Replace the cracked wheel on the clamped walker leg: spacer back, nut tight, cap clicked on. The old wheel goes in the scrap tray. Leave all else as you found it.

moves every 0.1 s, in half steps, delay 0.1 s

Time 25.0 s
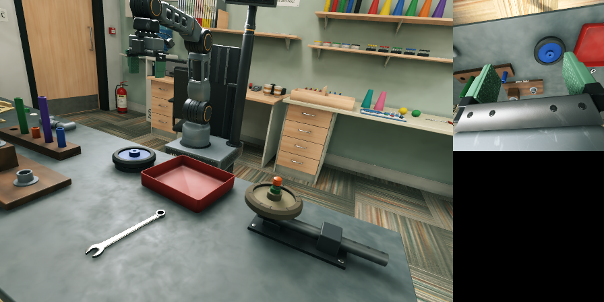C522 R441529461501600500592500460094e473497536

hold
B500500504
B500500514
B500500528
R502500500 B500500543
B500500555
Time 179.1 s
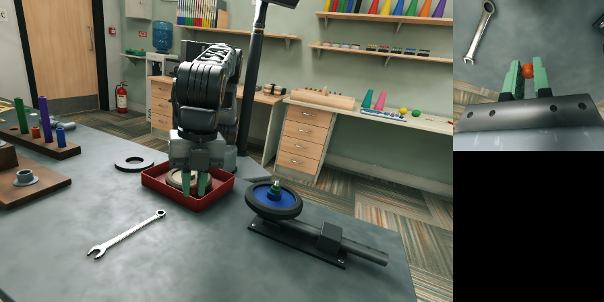C522 R496564352500600500597500524017e504511437

R602478529500500498500
R606492531
R606498531
R604504529
R591506526
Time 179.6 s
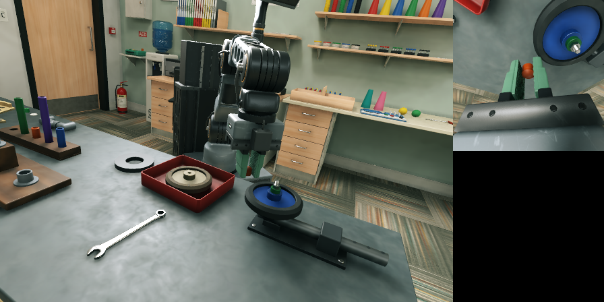C522 R522558360500600500597500524017e513506444

R562510517
R533516508
R512512503
hold
hold
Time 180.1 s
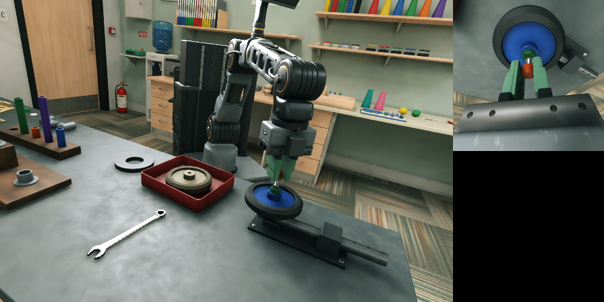C522 R537560365500600500597500523017e517505447

hold
R500506500
R500512500
R500516500
R500514500
R500516500
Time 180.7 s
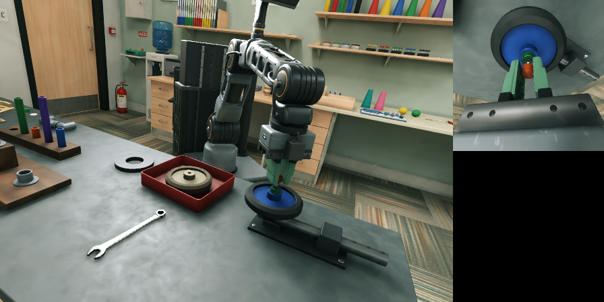C522 R537563365500600500597500524017e517505447

R500516500
R500518500
R500522500
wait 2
R500528500
R500532500
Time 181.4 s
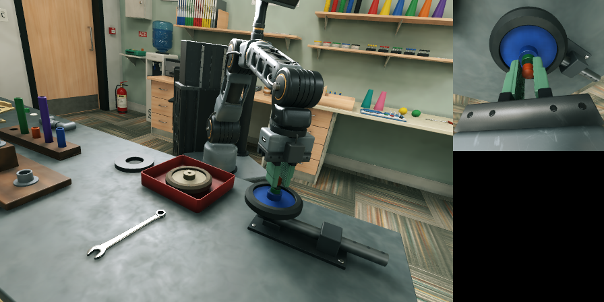C522 R537564364501600499597500524017e517505447

hold
hold
R500522500
R500512500
R500504500
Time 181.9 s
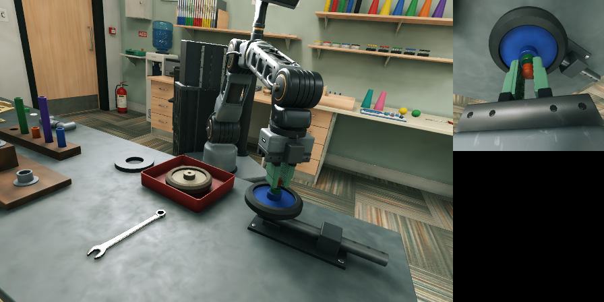C522 R537564364501600499597500523017e517506446

R500496500
hold
hold
R500494500500500500523
hold
hold
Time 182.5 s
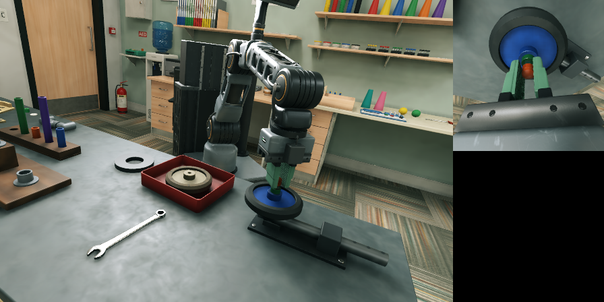C522 R537564364501600500597499524017e517506446

hold
R500500502
hold
R500500500500500500540
R498492500500500500540
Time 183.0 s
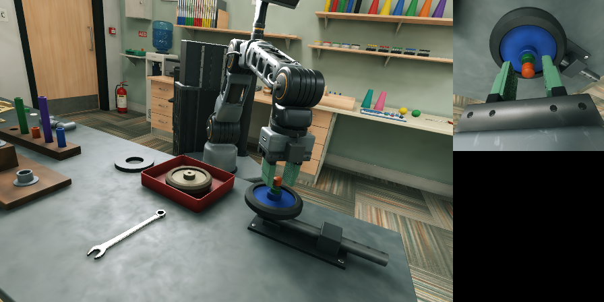C522 R537564365500600500597500524044e517506447

R498480500500500500540
R498458502500500500536
R499440508
R495430527
R489432543
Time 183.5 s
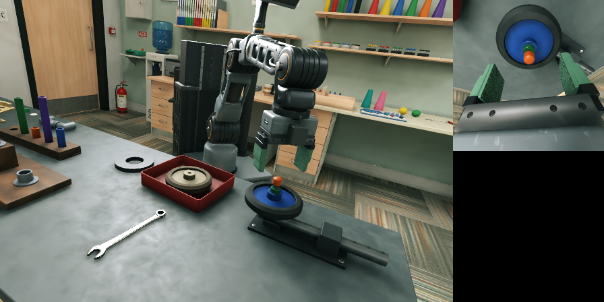C522 R537553366501600500597500524089e517505448

R486444554
R486460554
R490476541
R495486527
R497494512
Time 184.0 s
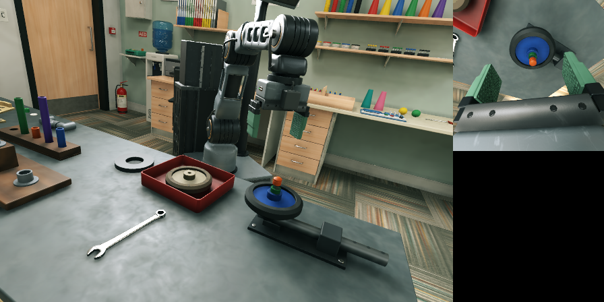C522 R534542378501600499597500524094e514500460

hold
hold
hold
hold
hold
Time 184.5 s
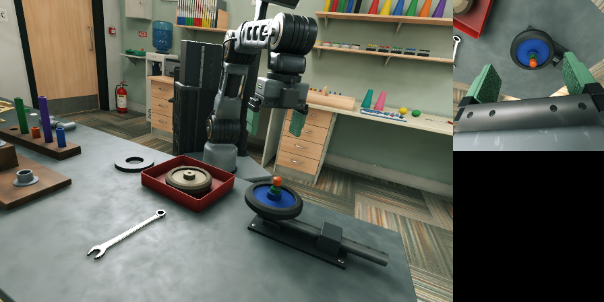C522 R533541379500600500597500524094e513499461

hold
hold
hold
hold
hold
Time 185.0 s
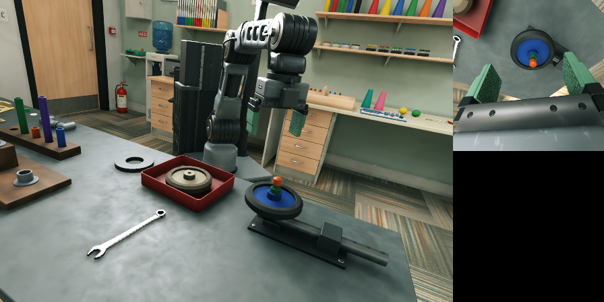C522 R533541379500600500597500524094e513499461

done
